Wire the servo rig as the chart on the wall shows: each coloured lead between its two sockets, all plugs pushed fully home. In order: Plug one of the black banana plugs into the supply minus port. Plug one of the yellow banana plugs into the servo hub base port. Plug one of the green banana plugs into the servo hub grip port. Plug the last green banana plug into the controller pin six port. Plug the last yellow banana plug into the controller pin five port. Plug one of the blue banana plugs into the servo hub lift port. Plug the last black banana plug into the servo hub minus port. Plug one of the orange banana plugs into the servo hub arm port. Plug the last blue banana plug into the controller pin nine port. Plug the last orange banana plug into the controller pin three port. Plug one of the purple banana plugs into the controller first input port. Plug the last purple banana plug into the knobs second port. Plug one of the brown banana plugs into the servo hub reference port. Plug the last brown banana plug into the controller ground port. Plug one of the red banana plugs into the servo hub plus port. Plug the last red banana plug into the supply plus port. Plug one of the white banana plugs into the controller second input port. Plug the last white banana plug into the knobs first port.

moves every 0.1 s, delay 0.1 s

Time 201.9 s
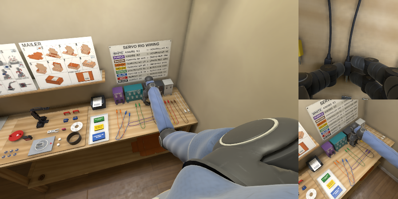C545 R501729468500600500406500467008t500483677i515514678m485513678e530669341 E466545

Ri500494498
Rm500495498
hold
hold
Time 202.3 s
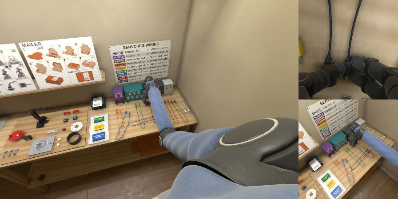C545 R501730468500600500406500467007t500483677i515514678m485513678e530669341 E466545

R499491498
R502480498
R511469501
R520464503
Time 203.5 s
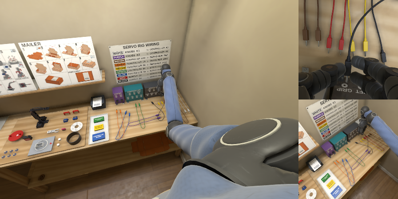C545 R536708479499600500405499468007t500484677i515514678m485514678e540663349 E466545

R548497517500501499500
R544498518
R527497519
R510497518
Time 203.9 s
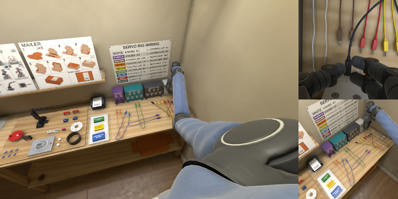C545 R556708488500600499405499469007t500484677i515514678m485513678e549657357 E466545

R501497511
hold
R500498498
hold
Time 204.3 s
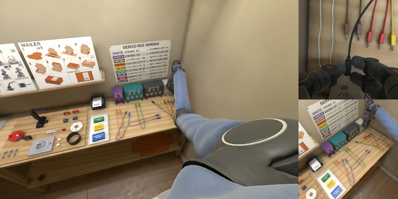C545 R557708492500600499405500469007t500484677i515514678m485514678e551652362 E466545

R500498499501500500500
R499498500501501500500
R499498503500502500500
R499498505499503500500
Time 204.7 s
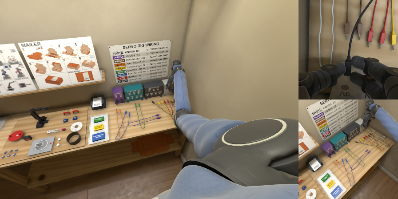C545 R557708493500600500405500470007t500484677i515514678m485514678e551653362 E466545

R499497505
R499497505500501500500
R498497504
R498498502
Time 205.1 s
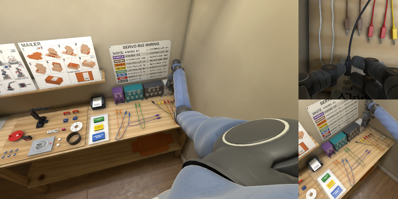C545 R557708496500600499404500472007t500484677i515514678m485514678e551649365 E466545

hold
hold
hold
R499498500t500511496i500491497m500491497
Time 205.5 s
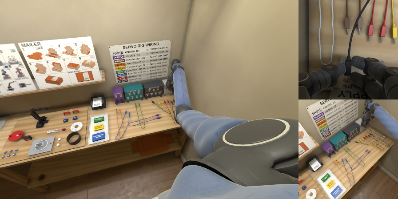C545 R556708496500600499404500472007t500484677i515514678m485514678e551648366 E466545

R499498501500499500500t500520491i500484493m500485494
R499498503500495500500t500528485i500478489m500478490
R499497505500491500500
R499497504500493500500
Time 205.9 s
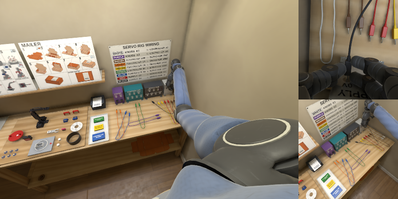C545 R556708497500600499406500467005t500485676i515513678m485513678e551647367 E466545

Rt500521490i500483493m500484493
R499497500t500507497i500494498m500494498
R500498498t500499500i500501500m500501500
Rt500498500i500502500m500502500
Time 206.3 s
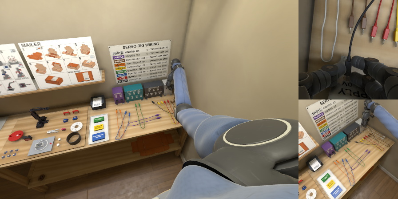C545 R556708498500600498407500463007t500484676i515514678m485513678e552646368 E466545

Rt500498500i500503500m500503500
Rm500503500
R500498497501502500500
R501501489501507500500t500499500
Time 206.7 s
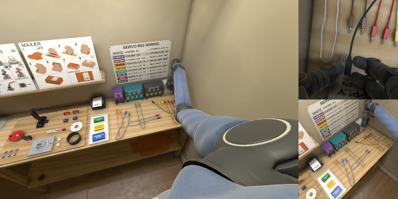C545 R557708497500600499407500463012t500482676i515517678m485515678e552647367 E466545

R502503482501511500500t500504500i500495500m500497500
R501502486501508500500t500505500m500496500
R501499494i500494500m500496500
R500499498500501500500t500499500i500494500m500501500
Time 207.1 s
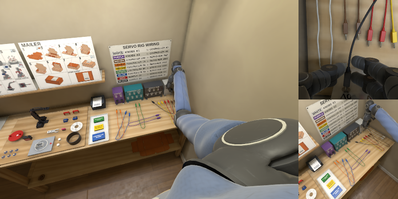C545 R557709493500600500403500474007t500484677i515513678m485515678e551653362 E466545

Ri500494500
Ri500494499
R500498499i500493499
Rt500505498i500495498m500496499
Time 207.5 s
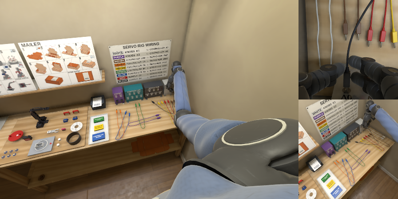C545 R557710492500600500403500475007t500482677i515509679m485516678e551653362 E466545

R500497500t500516493i500488494m500488495
R499497501t500526487i500481489m500480491
R498496503t500528485i500479488m500479490
R497496504i500481490
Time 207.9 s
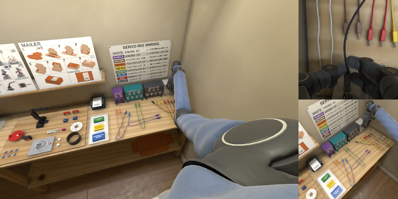C545 R557710493500600500403500475001t500485676i515505677m485513677e551652362 E466545

R497496504m500480491
R497496505t500526487
R497496506
hold
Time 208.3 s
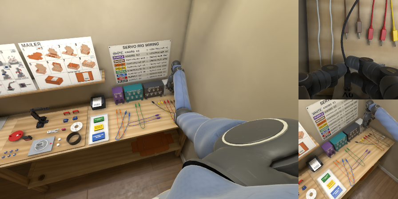C545 R557710494500600499403500475000t500486675i515504676m485513677e551651364 E466545

hold
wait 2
R498497502t500525487i500482491m500480491
R498498499t500517492i500491495m500487494
R498498499t500503499i500505500m500498499
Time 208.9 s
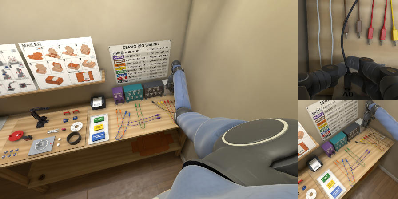C545 R557710494500600499403500476000t500486675i515505677m485513677e551651365 E466545

Rt500496501i500512501m500504501
R499497498t500495501i500512501m500505501
R500497495t500495501i500510501m500505501
R501497495t500496501i500505500m500503500
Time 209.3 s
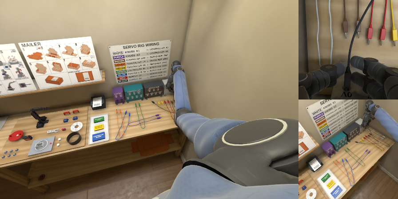C545 R557710494500600500403500475010t500483676i515514678m485516678e551652363 E466545

Rt500503500i500495500m500495500
R500498497t500505500i500495500
R500499497i500495500
Rt500505500i500495500m500494500
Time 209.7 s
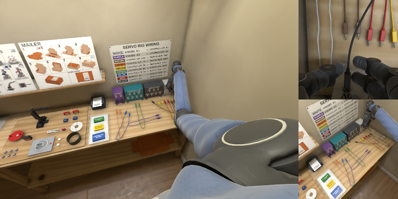C545 R557710492500600500403500475010t500483677i515516678m485515678e551653362 E466545

Rt500505500i500495500m500499500
R500498499t500500499i500495500
R500498500t500499500i500495500
Ri500494500
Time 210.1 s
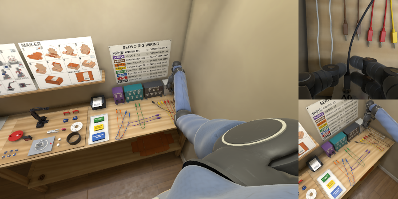C545 R558710492500600500403500475004t500486677i515511678m485515679e551653362 E466545

R499497500i500494500
R499497501t500501499i500497499m500497499
R498497503t500512495i500491496m500489496
R498496504t500523489i500484491m500481492
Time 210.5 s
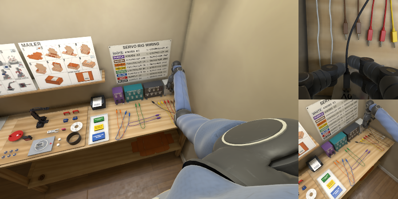C545 R557710493500600500403500475004t500484677i515507679m485514679e551652362 E466545

R498496505t500530484i500478488m500476489
R498496506
R497496506t500528485
hold
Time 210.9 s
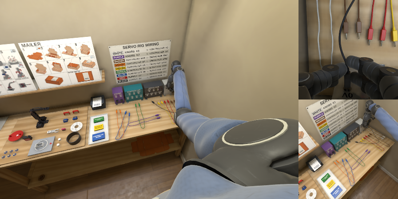C545 R557710494500600499403500475000t500486676i515505677m485513678e551651364 E466545

hold
hold
hold
hold
